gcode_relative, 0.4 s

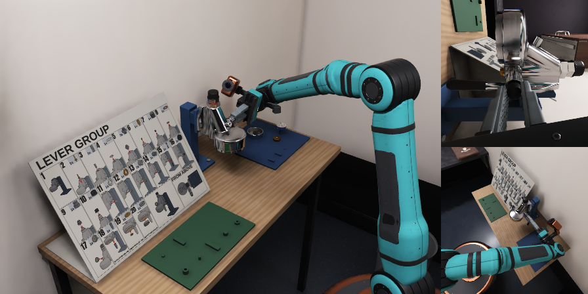R 671 175 170, -35 94 0, -21 -8 98, 18. Base. Camera -398 919 906, 70 -45 -55, -55 -84 -1

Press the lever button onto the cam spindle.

G91 G1 X-2.0 Y3.7 Z-0.2 A0.1 B0.2 C-0.3 S33.5
M100 (base) 0.0 -0.2 -0.1
